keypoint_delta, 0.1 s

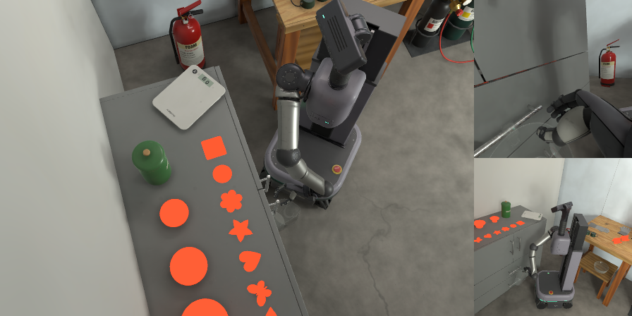R 159 1832 516, -68 49 -55, -65 -4 76, 27, tips 13 19 104, 18 59 105, 3 59 105, -10 59 102. Camera 2238, -1 93 36, 100 1 0

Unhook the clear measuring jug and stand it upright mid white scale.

R492529498496498504505499493t500504500i500495500m500495500r500495500
